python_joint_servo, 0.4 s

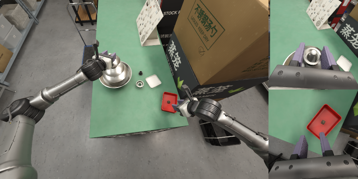R joints 29 61 -46 135 53 -72 22, 403 -231 161, 36 30 -88, 64 -77 0, 33. L joints 55 43 -63 107 12 -47 -121, 650 172 266, 91 -27 -32, -28 -96 0, 43. Torso joints 468. Base. Camera 221 4 716, 43 3 -90, 6 -100 0
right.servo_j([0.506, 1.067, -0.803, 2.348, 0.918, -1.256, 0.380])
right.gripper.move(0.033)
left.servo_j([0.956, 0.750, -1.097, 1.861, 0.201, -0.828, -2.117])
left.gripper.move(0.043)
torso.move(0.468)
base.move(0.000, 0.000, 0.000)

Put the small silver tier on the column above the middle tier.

left.servo_j([0.898, 0.737, -1.100, 1.827, 0.127, -0.784, -2.087])
left.gripper.move(0.033)
